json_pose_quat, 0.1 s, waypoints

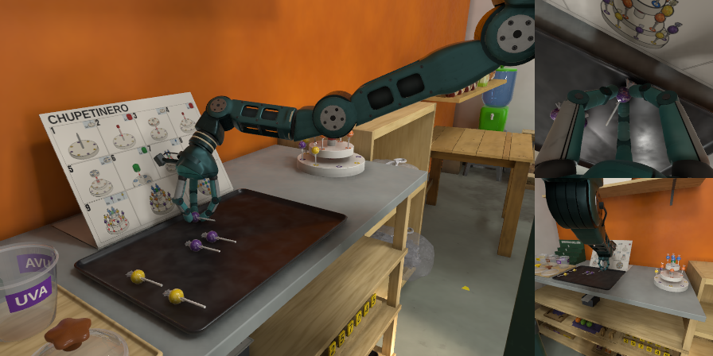R 493 453 842, -4 11 -99, 25 -96 -12, 19, tips 0 -18 153, 15 9 152, -15 8 152. Base. Camera -341 796 1237, 79 -51 -33, -55 -84 -1
{"arm": {"position": [0.493, 0.453, 0.842], "rotation": [0.059, -0.990, -0.128, 0.013], "gripper": 0.019, "thumb": [0.000, -0.018, 0.153], "index": [0.015, 0.009, 0.152], "middle": [-0.015, 0.008, 0.152]}, "base": [0.000, 0.000, 0.000]}

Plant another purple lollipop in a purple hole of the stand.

{"arm": {"position": [0.492, 0.453, 0.844], "gripper": 0.004, "thumb": [0.000, -0.012, 0.150], "index": [0.007, 0.004, 0.149], "middle": [-0.006, 0.004, 0.148]}}
